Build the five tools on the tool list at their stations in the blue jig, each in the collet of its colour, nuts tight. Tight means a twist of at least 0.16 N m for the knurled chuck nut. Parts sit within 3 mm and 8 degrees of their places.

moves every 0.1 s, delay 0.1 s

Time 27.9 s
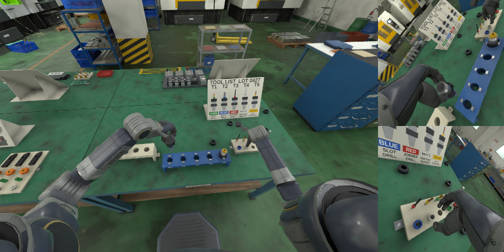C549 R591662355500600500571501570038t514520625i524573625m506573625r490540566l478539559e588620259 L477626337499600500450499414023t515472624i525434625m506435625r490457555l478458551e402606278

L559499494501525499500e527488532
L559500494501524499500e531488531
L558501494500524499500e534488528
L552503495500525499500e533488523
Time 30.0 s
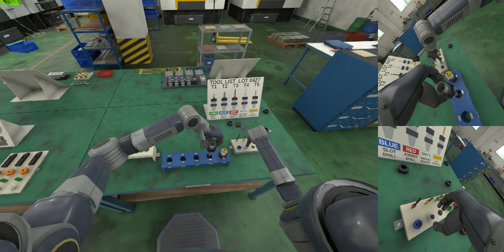C549 R590663355500600500571500571038t514520625i524573625m506573625r490540566l478539559e588620259 L526631333500600500403500475023t515472624i524434625m506435625r490457555l478458551e429596301

R498519498t501504500i500498500m500499500r500501500l501500500 L499532500
R499518498t501512497i499494499m500494499r500500498l500501499 L499541499e501516489
R499514499t500496501i500501501m500500501r500500501l500500501 L499534498e501512491
R499509499 L499520499e501507494
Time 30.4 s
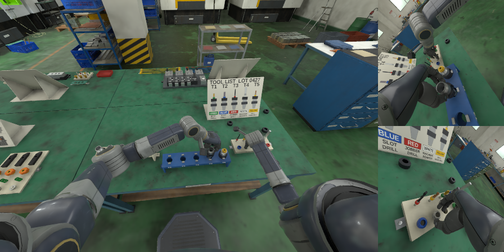C549 R590671355500600500571500571024t516530623i523568625m506569624r490540565l479539559e585622257 L526647333500600499403499475023t515472624i524434625m506435625r490457555l478458551e430602298

R499504498 L499510499e501504497
Rt500496500 L497510498e500503498
Rt500499500 Lt503475491i498514495m500510496
L497509500t503474491
